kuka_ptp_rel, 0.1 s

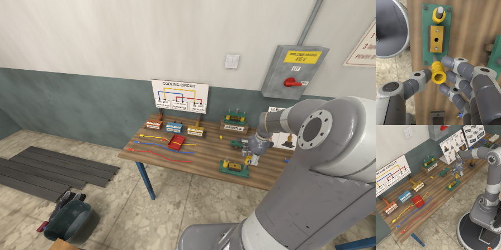R joints 56 9 29 119 -19 56 -24, 460 -215 148, 9 -2 -100, 96 -26 9, 24, tips 0 -24 176, 30 14 177, 0 23 179, -30 13 177. Torso joints 665. Base. Camera 26 154 746, 78 -2 -63, -3 -100 0

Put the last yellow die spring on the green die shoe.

PTP_REL {A1 -0.46, A2 1.15, A3 -0.33, A4 0.73, A5 -0.24, A6 -2.09, A7 1.34}
GRIP(8.6)
